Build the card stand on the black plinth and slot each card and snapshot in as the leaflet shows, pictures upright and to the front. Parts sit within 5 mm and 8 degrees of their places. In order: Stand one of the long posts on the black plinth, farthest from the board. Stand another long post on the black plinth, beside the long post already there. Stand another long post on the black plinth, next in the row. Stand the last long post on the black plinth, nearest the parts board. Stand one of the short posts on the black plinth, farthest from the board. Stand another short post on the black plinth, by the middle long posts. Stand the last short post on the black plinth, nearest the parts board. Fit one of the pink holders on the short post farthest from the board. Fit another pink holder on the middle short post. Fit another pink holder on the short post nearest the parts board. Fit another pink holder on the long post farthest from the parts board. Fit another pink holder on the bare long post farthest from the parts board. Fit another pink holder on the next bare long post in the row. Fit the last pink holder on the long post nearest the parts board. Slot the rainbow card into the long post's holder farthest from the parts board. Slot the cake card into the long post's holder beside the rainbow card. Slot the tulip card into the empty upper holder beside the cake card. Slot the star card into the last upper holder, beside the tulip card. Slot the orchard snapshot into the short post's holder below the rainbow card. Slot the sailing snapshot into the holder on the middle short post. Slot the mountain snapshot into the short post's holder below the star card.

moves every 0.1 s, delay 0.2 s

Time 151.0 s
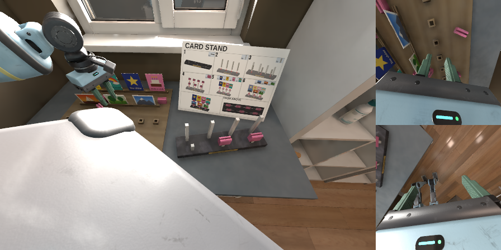C554 R593552236500600501578500437110e623524171 L426586341501600499452499413034e367539294 E538554

L459524523501509500500
L460526524501509500500
L465527523501508500500
L471526521501506500500e502504506
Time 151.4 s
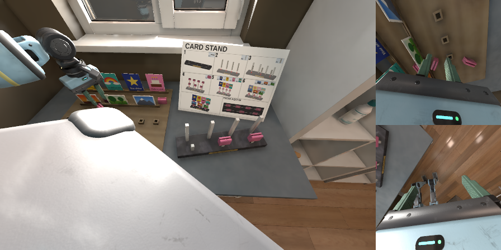C554 R593553236500600501578500437110e623524171 L405598353500600499439500420034e365539287 E538554

L481521515501505501500
L491515509
L496509504500502500500
L499503502500501500500
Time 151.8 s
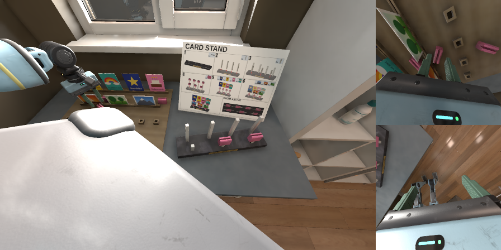C554 R593553236500600500578500437110e623524171 L396607359500600500434500425034e365540288 E538554

L500501501
hold
hold
hold
L500503500
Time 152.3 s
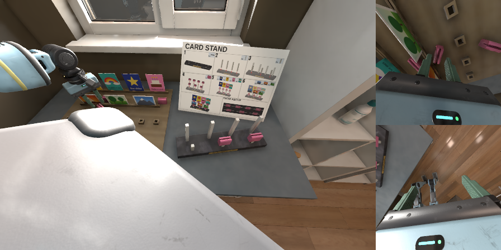C554 R593553236500600500578500437110e623524171 L395608360500600500433500426034e366540290 E538554

L500507501
L500510501
L500511500
L500511500
L500509500
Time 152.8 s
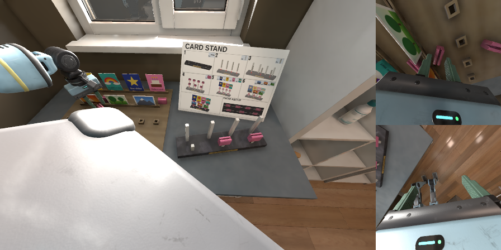C554 R593553236500600500578500437110e623524171 L395611360500600500433500426034e366540290 E538554

L500506500
L500504500
hold
hold
